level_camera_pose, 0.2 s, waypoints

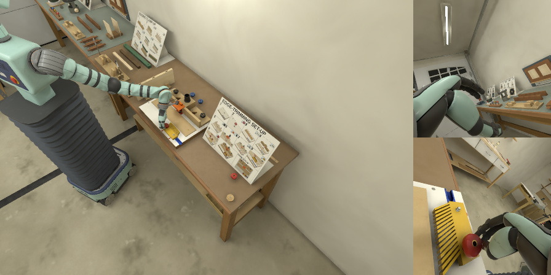R -266 1117 945, 0 100 0, -27 0 -96, 0, tips 3 48 96, 22 55 105, 6 51 104. L -1366 930 1527, 23 61 76, 27 71 -65, 60, tips 12 -3 104, 18 -76 105, 4 -76 105. Base. Camera 1182, 0 80 61, 100 0 0
R433779486500600500473500404000t500500500i500500500m500500500 L158733632523561576527571435060t500500500i500500500m500500500 B500500500

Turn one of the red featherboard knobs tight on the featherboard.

R434779487500600500474500404039t505461508i499516500m500521501 L159732632523561576527571435061m500499500
